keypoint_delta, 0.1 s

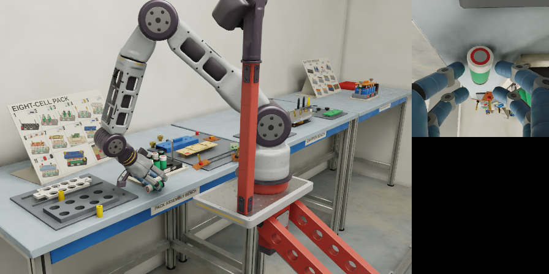R -163 539 1263, 46 72 52, -75 0 66, 36, tips 19 -26 147, 18 26 146, -18 23 146, -18 -23 146. Base. Camera 1430, 0 29 96, 100 -1 0

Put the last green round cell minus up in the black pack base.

R521491522477525480484524475t500501500i500500501m500501500r500498500 B500500500
